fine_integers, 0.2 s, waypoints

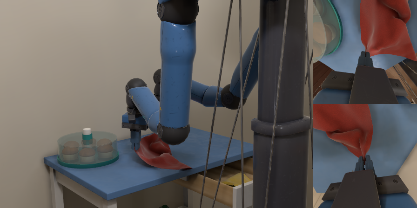R 558 -42 907, 10 0 -100, 92 38 9, 9. L 445 151 899, 8 1 -100, -79 -61 -7, 2. Base. Camera -984 1012 1401, 81 -55 -20, -56 -83 -3
55775,-4184,90686,16990,25472,859,936,44506,15085,89902,-27843,13612,-1026,238,0,0,0

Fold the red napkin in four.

54048,-6055,92445,17145,24763,1238,848,44386,14143,91864,-26924,14654,-1839,511,2,2,0
